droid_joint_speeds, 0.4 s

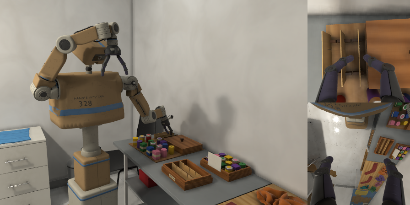R joints 160 -19 -125 51 59 105 -155, 239 57 649, 14 0 -99, 0 100 0, 126, tips 0 -74 146, 0 74 147. L joints 8 26 118 77 22 -75 33, -91 752 76, 3 40 -91, 100 -8 0, 24, tips 0 20 146, 0 -20 146. Torso joints 619. Base. Camera 1473 -618 781, -78 59 -21, 61 80 1

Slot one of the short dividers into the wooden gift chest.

[0.00, 0.00, 0.00, 0.00, 0.00, 0.00, 0.00, 0.00, 0.000, 0.000, 0.000, 0.000, 0.000, 0.000, 0.00, 0.00, 0.01, -0.02, -0.01, 0.02, 0.00, 0.81, 0.000, 0.000, 0.000, 0.000, 0.000, 0.000, 0.000, 0.000, 0.000, 0.000]
